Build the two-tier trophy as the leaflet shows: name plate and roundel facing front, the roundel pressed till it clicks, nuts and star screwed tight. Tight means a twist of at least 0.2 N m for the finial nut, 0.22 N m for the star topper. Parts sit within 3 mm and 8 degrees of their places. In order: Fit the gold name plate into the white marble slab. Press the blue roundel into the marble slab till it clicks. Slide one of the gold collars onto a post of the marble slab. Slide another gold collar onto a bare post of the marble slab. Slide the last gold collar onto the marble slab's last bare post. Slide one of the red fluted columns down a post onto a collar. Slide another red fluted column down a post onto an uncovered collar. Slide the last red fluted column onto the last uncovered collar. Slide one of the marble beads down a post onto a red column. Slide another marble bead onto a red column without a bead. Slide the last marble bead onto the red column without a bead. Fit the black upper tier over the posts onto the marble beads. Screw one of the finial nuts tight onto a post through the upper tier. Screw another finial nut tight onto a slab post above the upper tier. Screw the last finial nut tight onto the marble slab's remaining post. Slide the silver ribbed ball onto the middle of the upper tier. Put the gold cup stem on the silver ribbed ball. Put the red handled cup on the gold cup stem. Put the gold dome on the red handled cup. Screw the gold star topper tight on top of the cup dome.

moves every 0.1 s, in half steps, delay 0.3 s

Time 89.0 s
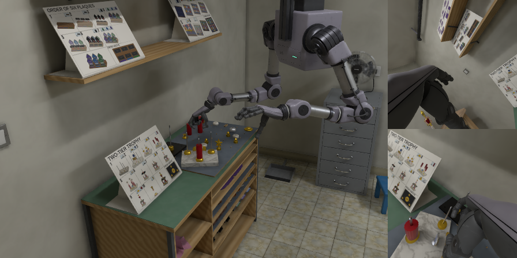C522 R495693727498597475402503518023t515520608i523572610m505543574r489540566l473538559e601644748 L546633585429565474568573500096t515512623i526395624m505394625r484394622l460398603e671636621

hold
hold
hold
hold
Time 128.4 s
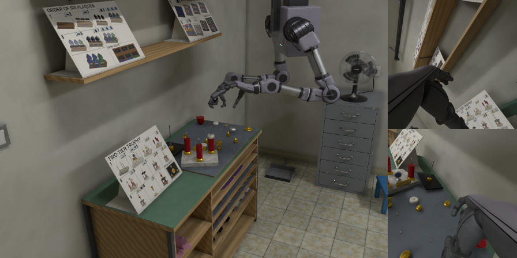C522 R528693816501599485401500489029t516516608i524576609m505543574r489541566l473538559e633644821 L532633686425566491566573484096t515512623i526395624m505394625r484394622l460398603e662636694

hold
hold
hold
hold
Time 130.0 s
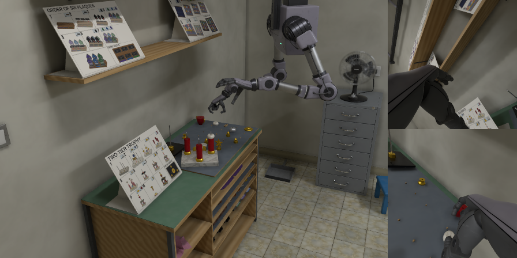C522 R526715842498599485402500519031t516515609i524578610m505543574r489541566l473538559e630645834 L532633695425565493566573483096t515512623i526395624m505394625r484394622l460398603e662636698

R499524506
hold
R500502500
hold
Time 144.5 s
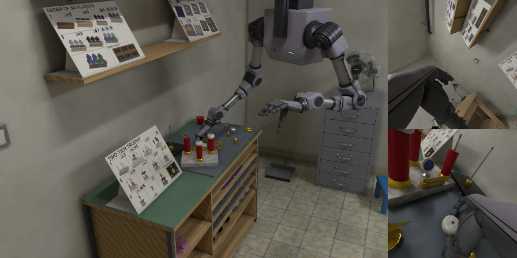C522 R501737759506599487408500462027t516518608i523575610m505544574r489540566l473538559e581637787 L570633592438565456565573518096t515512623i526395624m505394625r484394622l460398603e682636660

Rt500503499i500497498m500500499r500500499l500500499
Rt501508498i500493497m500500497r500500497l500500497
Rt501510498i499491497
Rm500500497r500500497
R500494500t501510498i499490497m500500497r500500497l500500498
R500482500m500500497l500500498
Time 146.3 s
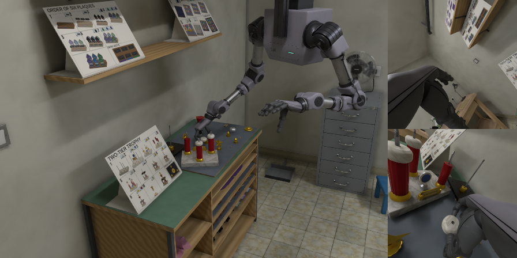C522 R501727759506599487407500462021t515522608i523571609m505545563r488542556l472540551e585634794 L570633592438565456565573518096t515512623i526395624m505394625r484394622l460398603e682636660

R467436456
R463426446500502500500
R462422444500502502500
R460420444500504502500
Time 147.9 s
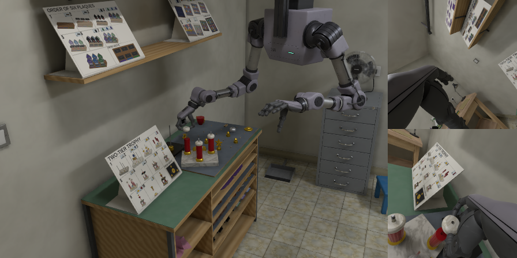C522 R476694723504599487406500466021t515522608i523571609m505545563r488542556l472540551e571642772 L570633592438565456565574518096t515512623i526395624m505394625r484394622l460398603e682636660

R500518500500500498500
R502522500
R500518500
R500510500
hold
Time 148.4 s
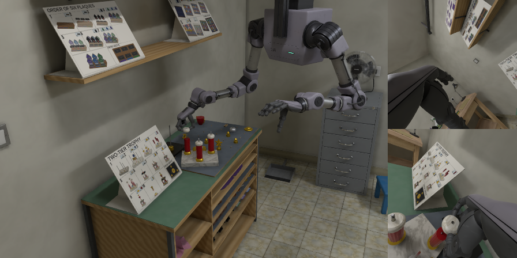C522 R476696723505599487406500466021t515522608i523571609m505545563r488542556l472540551e571642771 L570633592438565456565573518096t515512623i526395624m505394625r484394622l460398603e682636660

hold
R500512500
R500524500
R500532500
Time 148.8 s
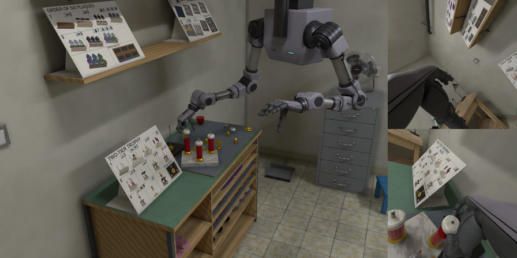C522 R477698723505599487406500466021t515522608i523571609m505545563r488542556l472540551e571642771 L570633592438565456565573518096t515512623i526395624m505394625r484394622l460398603e682636660

R500530500
R500526500
R500520500
hold
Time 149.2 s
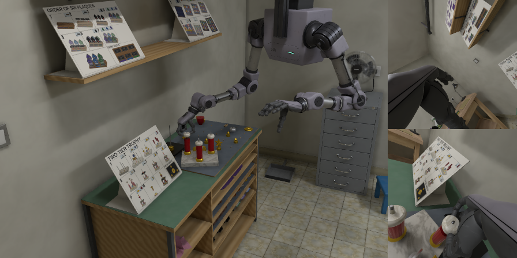C522 R477703723505599487406501466021t515522608i523571609m505545563r488542556l472540551e571643769 L570633592438565456565573518096t515512623i526395624m505394625r484394622l460398603e682636660

hold
hold
Rt502508498i499492497r500501499
Rt501503499i500497499r500501500
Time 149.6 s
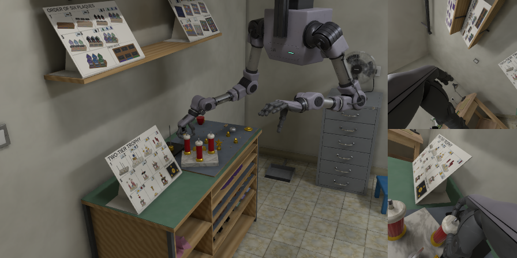C522 R476706723505599487406500466021t515522608i523571609m505545563r488542556l472540551e571643768 L570633592438565456565574518096t515512623i526395624m505394625r484394622l460398603e682636660

Rt500499500i500501500r500499500
R500502500r500499501
Rt500499500
Rt500499500i500501500
Rt500497500i500503500
Rt500496500i500504500
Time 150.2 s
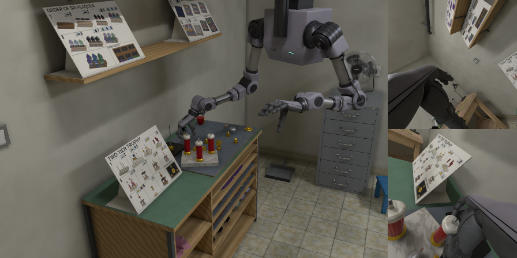C522 R476706723505599487406500466025t515520608i523574609m505545563r488542557l472540551e571643768 L570633592438565456565574518096t515512623i526395624m505394625r484394622l460398603e682636660

hold
Rt500499500i500501500m500499505r500499504l500499504
R500496500m500498507r500499505
R500482500t501500500m500499509r500498506l500499505
R500466500m500500506r500499505l500499504
R498446502m500501504r500500504l500499504
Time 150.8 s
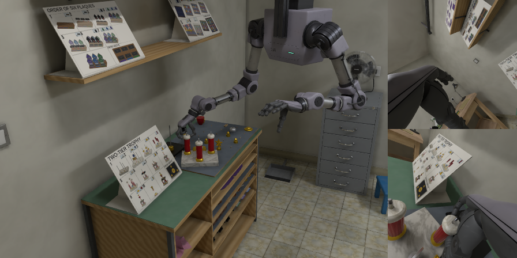C522 R476706723505599487406500466029t515516608i524577610m505544565r488541559l473539553e571643768 L570633592438565456565573518096t515512623i526395624m505394625r484394622l460398603e682636660

R496432501500502500500
R493434503496512499500
R491440502494522499500m500500501r500500501
R489448504494528499500
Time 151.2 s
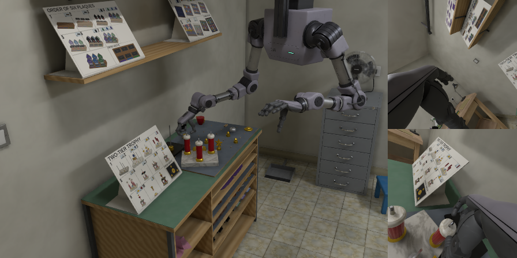C522 R476700723505599487406500466029t516516608i524577610m505543573r489540565l473538558e571643770 L570633592438565456565574518096t515512623i526395624m505394625r484394622l460398603e682636660

R485450503494530501500
R485458503494526501500
R489470502496520499500
R494482501498512500500
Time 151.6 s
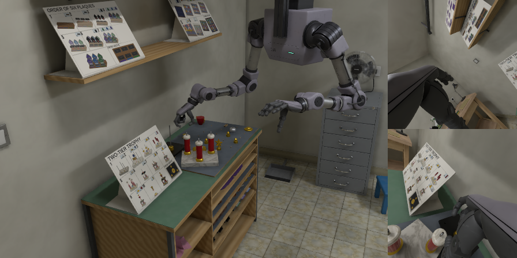C522 R475687724503598483402500479029t516516608i524577610m505544574r489540566l473538559e571642772 L570633592438565456565573518096t515512623i526395624m505394625r484394622l460398603e682636660

hold
hold
hold
Rt500500501i500501502m500500501
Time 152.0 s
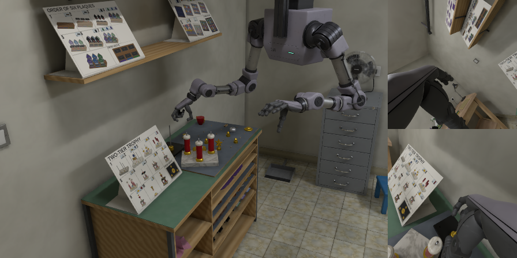C522 R472680724500598479400499495029t516516608i524577610m505544574r489540566l473538559e570642771 L570633592438565456565574518096t515512623i526395624m505394625r484394622l460398603e682636660

Rt500496508i500507510m500501512
Rt499487514i501518515m500514535
Rt499476513i502522512m500537546
Rt500477507i502517505m500557537
Rm500544516
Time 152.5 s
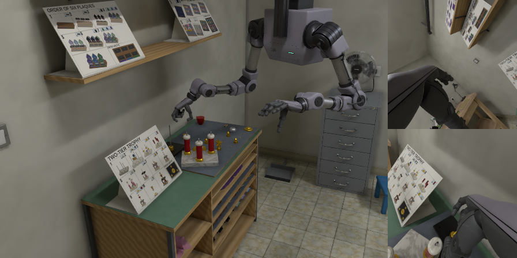C522 R472680724500598480400499494034t515514613i524582617m505543582r489540566l473538559e570642771 L570633592438565456565574518096t515512623i526395624m505394625r484394622l460398603e682636660

Ri500505499m500526502
Rm500512499
Rt500499500
hold
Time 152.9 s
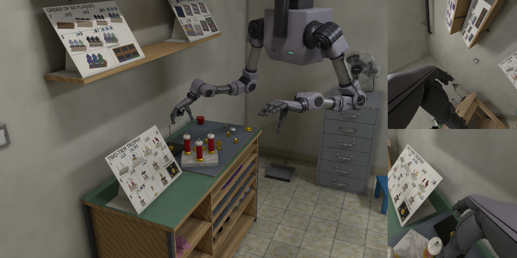C522 R472680724500598480400499494096t515489623i526603625m505597626r489540566l473538559e570642771 L570633592438565456565574518096t515512623i526395624m505394625r484394622l460398603e682636660

B498495500
B495484500
R499500504 B491468500
B488456499
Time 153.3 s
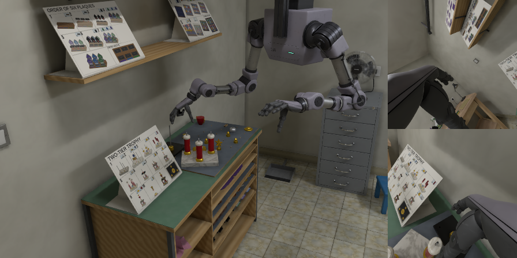C522 R472680724500598479400499494096t515488623i526606624m505606625r489540566l473538559e570642772 L570633592438565456566574517096t515512623i526395624m505394625r484394622l460398603e682636661

B486452499
B488457500
B492471500
B497488500
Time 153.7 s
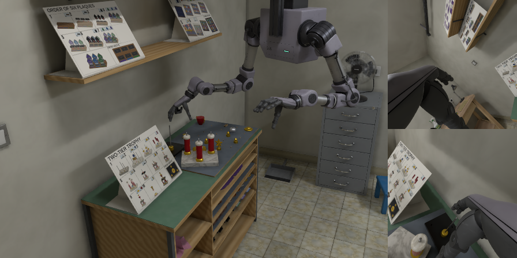C522 R468680738500598480400499495096t515488623i526606624m505606625r489540566l473538559e567642782 L566633606438565456566573517096t515512623i526395624m505394625r484394622l460398603e678636671

hold
hold
hold
hold
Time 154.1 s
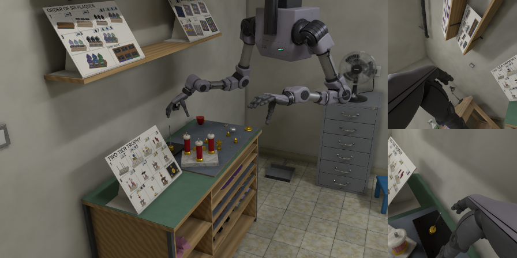C522 R465680749500598480400499495096t515488623i526606624m505606625r489540566l473538559e563642796 L563633616438565456565573518096t515512623i526395624m505394625r484394622l460398603e674636684

hold
R500504500t500502501i500498501m500499500
R496520501498508500500t500505501i499493501m500496500
R491542502496516499500t500508501i499490501m500492500
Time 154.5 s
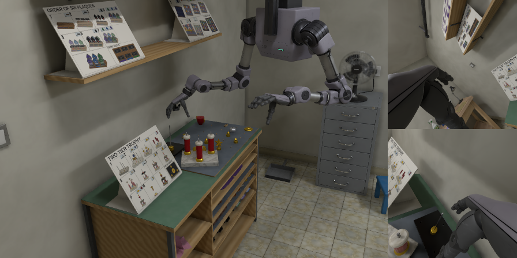C522 R465680748500598480400499495096t515488623i526606624m505606625r489540566l473538559e563642795 L563633615438565456566574518096t515512623i526395624m505394625r484394622l460398603e675636684

R487568501494526501500t500510500i499489500m500490500
R483590504494534501500t500511500i499490500m500489500
R483600504492538500500t500511500i499490500m500489500
R481600504491538502500t500511500i499489500m500489500
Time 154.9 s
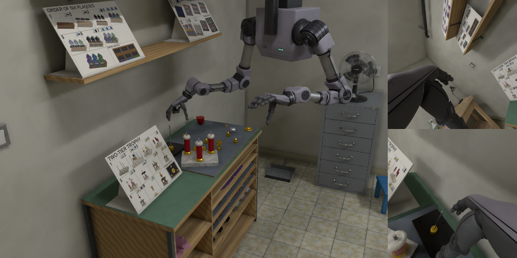C522 R464686748499597478400500502089t515495624i525597626m505600625r489540566l473538559e563642793 L563633616438565456566573518096t515512623i526395624m505394625r484394622l460398603e675636684

R483602504491540502500t500511500i499489500m500489500
R483592502494536501500t500511500i499490500m500489500
R487572503494528501500t500504500i500495500m500494500
R489548502496520501500t500503500i500497500m500495500
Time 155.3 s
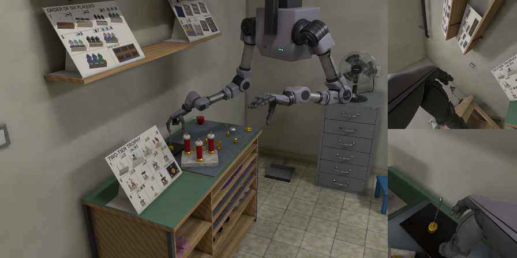C522 R459709749492596473405501531059t515510624i524582625m505585625r489540566l473538559e562644782 L563633616438565456566573518096t515512623i526395624m505394625r484394622l460398603e674636684

R496526501t500503500m500496500
Rt500502500i500498500m500499500
Rt500508499i500495499m500496499r500500498l500500498
Rt500501500i500499500m500499500r500499500l500499500
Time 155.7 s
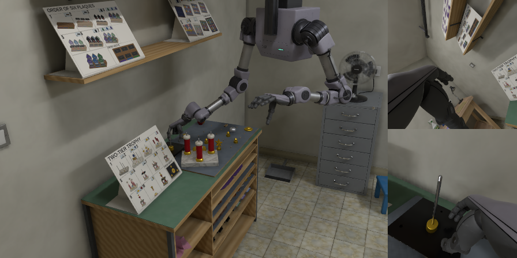C522 R457720749488595471411502545046t515516624i523576626m505577625r489540566l473538559e557643776 L563633616438565456565574518096t515512623i526395624m505394625r484394622l460398603e674636684

Rt500504500i500499500m500497500r500500499
Rt500498501i500503501m500501501r500500501l500500501
Ri500502500
hold
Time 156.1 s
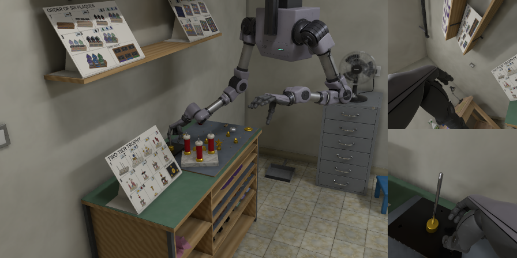C522 R457720749488595471411502545039t515520624i523574625m505574625r489540565l473537559e557643776 L563633616438565456566574518096t515512623i526395624m505394625r484394622l460398603e675636684

hold
R490504481
R479510464
R472516451
R476524453
R484526470
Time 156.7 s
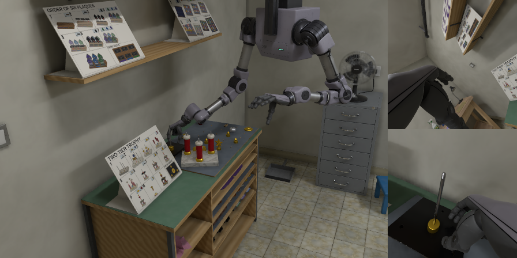C522 R455721746488595471411502545042t515519625i523575625m505575625r489540566l473538559e554643772 L563633616438565456566573518096t515512623i526395624m505394625r484394622l460398603e675636684

R494524488
R500516500
hold
hold
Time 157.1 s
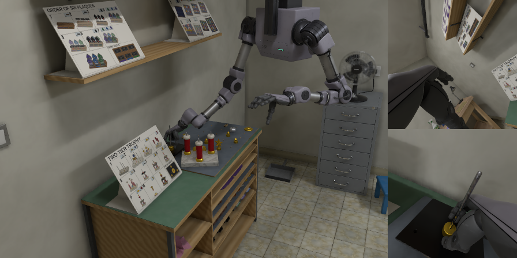C522 R452725739488595471411502545042t515519625i523575625m505575625r489540566l473538559e547640765 L563633615438565456565574517096t515512623i526395624m505394625r484394622l460398603e675636684

Rt500503499i500498500m500499500
Rt500506499i500495500m500496500
Rt500506500
Ri500495500m500496500
Rt500498500i500495500m500496500
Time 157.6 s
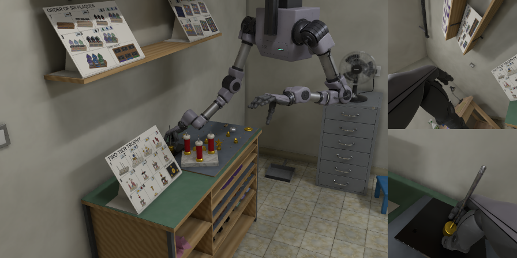C522 R451726739487595471411502545038t515521624i523574625m505574625r489540566l473538559e546640764 L563633616438565456565574518096t515512623i526395624m505394625r484394622l460398603e675636684

Ri500495500m500496501
Ri500495500m500496501
Ri500495500m500496501
Ri500495500m500495500
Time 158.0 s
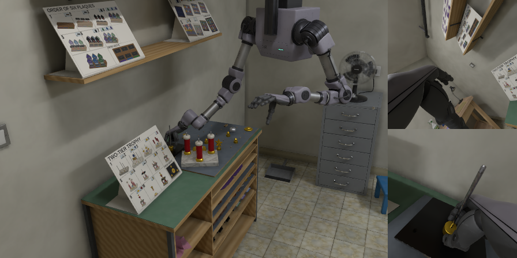C522 R451727739487595471411502545031t515523624i522568625m505569625r489540566l473538559e546640764 L563633616438565456565574518096t515512623i526395624m505394625r484394622l460398603e675636684

Ri500499500m500495500
Rm500495500
Rm500498500
Rt501515498i499492498m500494498r500500499l500500499
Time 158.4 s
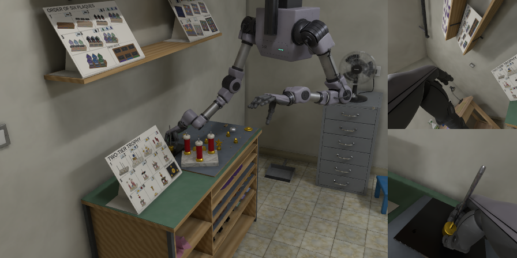C522 R451726739487595471411502545028t515521624i522563626m505564625r489540566l473538559e546640764 L563633616438565456565574518096t515512623i526395624m505394625r484394622l460398603e675636684

Rt502529492i499484495m500488494r500500497l500500497
Rt504539485i498479492m500483491
Rm500483491r500500497
Rt504538485i498479492m500481491r500500497l500500498
R502494500l500500498
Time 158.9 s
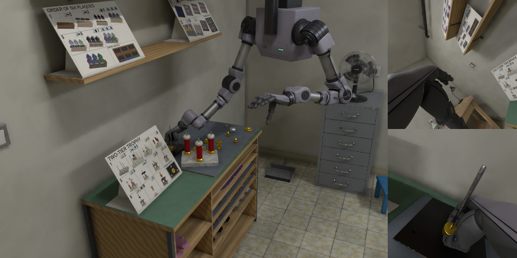C522 R451727739487595471411502545024t515523624i522562625m505562625r489540565l473538558e546640764 L563633616438565456565574518096t515512623i526395624m505394625r484394622l460398603e675636684

R502484500r500500497l500500498
R500468498t504535486i498480492m500482491r500501497l500501498
R498456500t505536486m500481491l500501498
R498454500t505538484i498479491m500480490r500501497l500501498
